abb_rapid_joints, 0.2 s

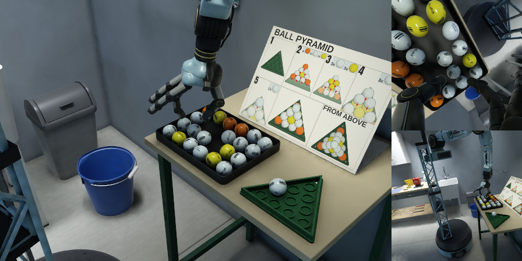R joints 55 84 27 105 -82 27 -94, 478 -208 88, -12 15 -98, -63 75 19, 47, tips 0 -36 176, 30 124 157, 0 34 178, -30 124 157. Torso joints 917. Camera -353 -852 736, 66 51 -56, 59 -80 -3
MoveAbsJ [54.9,84.0,27.1,105.4,-82.5,27.1,-94.5], vmax, fine, tool0;
g_MoveTo 46.7;
Set_thumb [0.0,-36.2,176.0];
Set_index [30.3,124.5,156.9];
Set_middle [0.0,33.8,177.9];
Set_ring [-30.3,124.4,157.0];
Set_torso [917.2];

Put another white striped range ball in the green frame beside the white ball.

MoveAbsJ [55.0,84.0,27.2,105.4,-82.3,27.1,-94.8], vmax, fine, tool0;
Set_thumb [0.0,-36.4,176.0];
Set_index [30.3,123.9,157.4];
Set_middle [0.0,33.9,177.9];
Set_ring [-30.3,124.7,156.7];
